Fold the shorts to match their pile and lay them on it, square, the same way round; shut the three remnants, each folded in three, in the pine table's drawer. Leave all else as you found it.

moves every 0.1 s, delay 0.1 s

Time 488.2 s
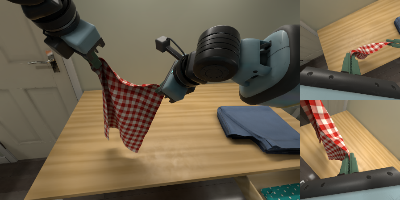C535 R507556343460569561543455579002e601535288 L465533338509580560583527451002e393513276 E500534

R505493497494492491500 L497506495495515506500
R505492497494492491500 L497505496496515506500
R505492496495493492500 L497505496496515506500
R505492496495493492500 L497506496495515506500
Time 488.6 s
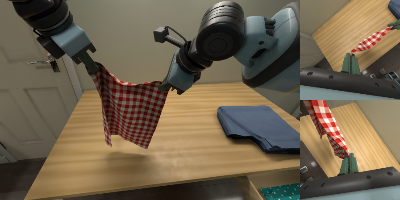C535 R509553342463578550527458587002e599530288 L464535336514584552567530432002e391515275 E500534

R505492497495492492500 L497507496495515507500
R505492497495492492500e492488500 L496506496496515507500
R504492496494493492500 L497506496496515506500
R503491496494493492500 L498507495495514506500e501500501
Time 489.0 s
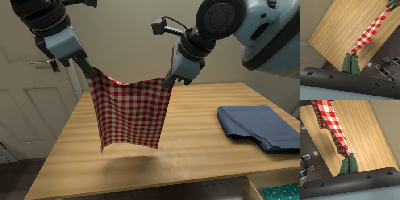C535 R511549340468587539511463592002e595525288 L462538334516590541544531416002e390517276 E500534

R503491497495492492500 L498507496495514506500
R504491497495492491500 L498507496496515506500
R504491496495493491500 L498508496496515507500
R503491496495493492500 L498506496496514506500
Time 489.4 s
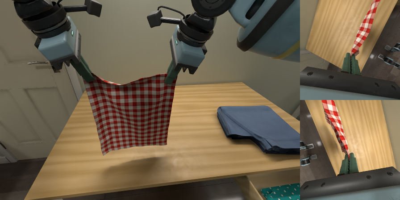C535 R513546339475592530498469595002e591522289 L461541333516593533525528408002e391518277 E500534

R502494498 L499504498497509504500
R501498500499498499500
hold
R500500500500500500500
